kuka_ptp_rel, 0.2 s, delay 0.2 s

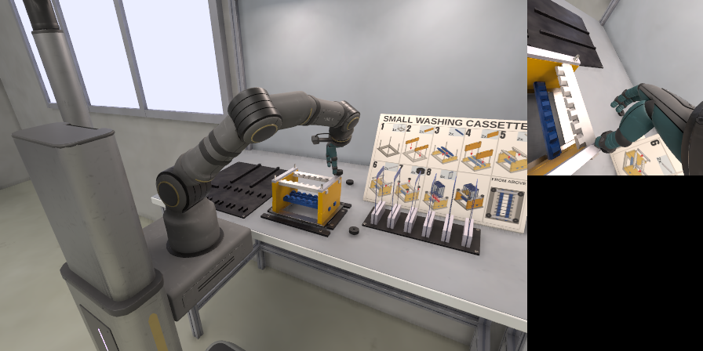R joints 85 47 69 91 -14 49 -56, 487 -199 127, -1 0 -100, 85 52 -1, 55, tips 11 1 104, 18 68 106, 4 68 105. Torso joints 515. Base. Camera -356 -546 502, 74 55 -40, 56 -82 -8

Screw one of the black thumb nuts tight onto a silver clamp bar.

PTP_REL {A1 2.19, A2 0.12, A3 0.49, A4 0.06, A5 0.38, A6 1.03, A7 -1.74}
GRIP(34.3)
SET_thumb({thumb_x 0.8, thumb_y 4.0, thumb_z -1.0})
